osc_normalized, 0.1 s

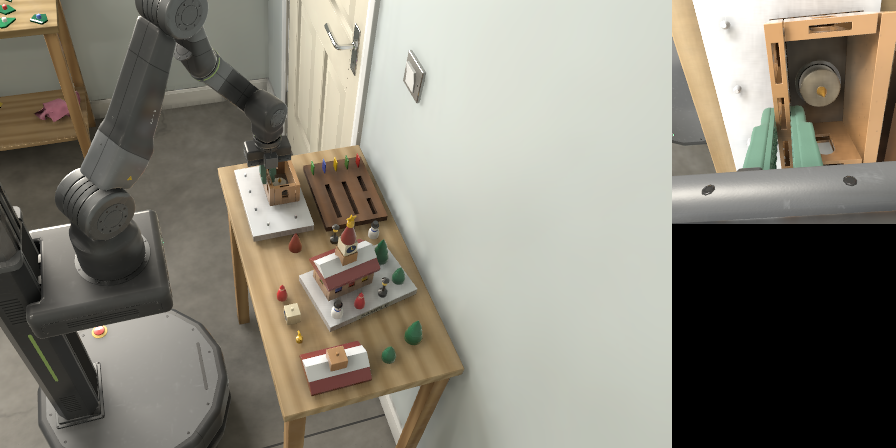R 461 168 80, 0 0 -100, 100 0 0, 11. Base. Camera 210 -938 1273, 24 59 -77, 95 -30 7

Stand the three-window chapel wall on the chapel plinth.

[0.000, 0.000, 0.000, 0.000, 0.000, 0.000, 0.87, 0.000, 0.000, 0.000]
